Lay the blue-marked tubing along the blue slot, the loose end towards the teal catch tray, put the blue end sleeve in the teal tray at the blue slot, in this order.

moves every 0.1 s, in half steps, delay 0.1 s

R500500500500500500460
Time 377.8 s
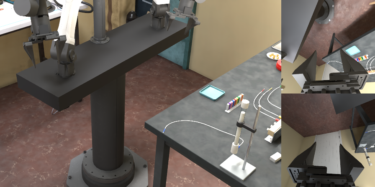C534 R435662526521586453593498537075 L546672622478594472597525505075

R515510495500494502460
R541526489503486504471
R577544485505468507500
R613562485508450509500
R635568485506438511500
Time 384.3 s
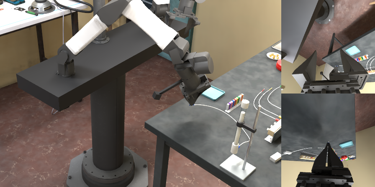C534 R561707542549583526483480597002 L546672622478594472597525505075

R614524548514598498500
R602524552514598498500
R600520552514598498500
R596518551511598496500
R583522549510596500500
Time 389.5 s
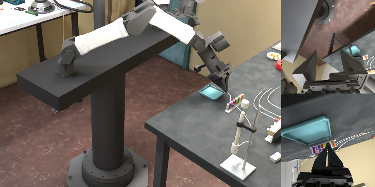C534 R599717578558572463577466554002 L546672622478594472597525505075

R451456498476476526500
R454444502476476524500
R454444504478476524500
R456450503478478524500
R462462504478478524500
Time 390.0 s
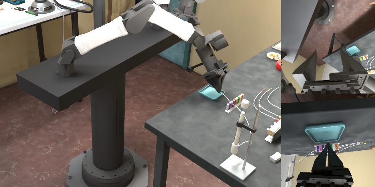C534 R592716578551577462573485567002 L546672622478594472597525505075

R468474503479480522500
R476480502480482515500
R484484501483486505500
R488492500486490502500
R486500500488492502500
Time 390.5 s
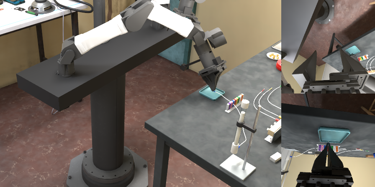C534 R587716579546579459567499574002 L546672622478594472597525505075

R490494502
hold
hold
hold
R500500500500500500500
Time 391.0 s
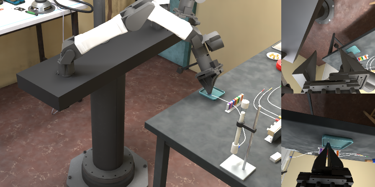C534 R584720579544579458566503575002 L546672622478594472597525505075

hold
hold
hold
R498500500500500500516
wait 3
R498496502
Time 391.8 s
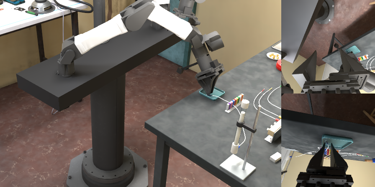C534 R584720579544579458566503575018 L546672622478594472597525505075

R502466502497498496500
R506428501
R503396495
R498366490
R487354484497498496500
R474360478500496498500
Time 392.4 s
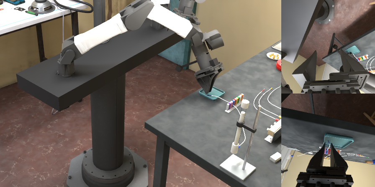C534 R582714578542580458565506575018 L546672622478594472597525505075

R467376475
R461404472500498502500
R461442474
hold
hold
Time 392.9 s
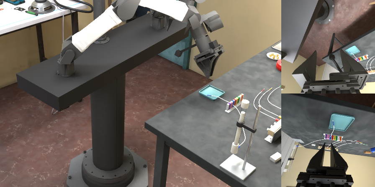C534 R579698574544579457566504575018 L546672622478594472597525505075

R481488495
hold
hold
hold
hold
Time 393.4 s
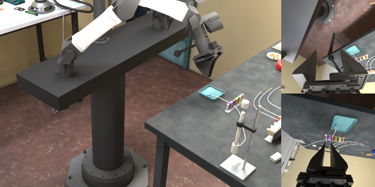C534 R578698574543580457565505575018 L546672622478594472597525505075

R489482498
hold
hold
hold
hold
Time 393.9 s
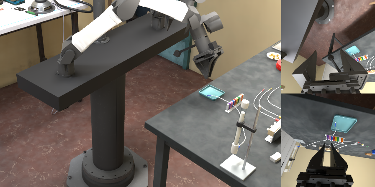C534 R578698574543580458565505575018 L546672622478594472597525505075

done
